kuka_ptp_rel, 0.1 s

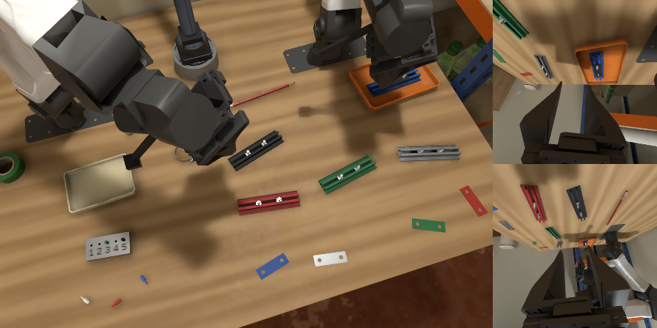R joints 42 3 101 49 55 -49, 287 -2 151, -10 68 -72, -99 -17 -2, 44. L joints 11 -32 129 74 121 75, 225 320 116, 23 48 -85, -92 40 -2, 44. Camera 532 -24 639, -37 9 -93, 29 96 -2

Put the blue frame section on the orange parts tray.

L: PTP_REL {A1 0.00, A2 0.00, A3 0.00, A4 0.00, A5 0.00, A6 -0.38}
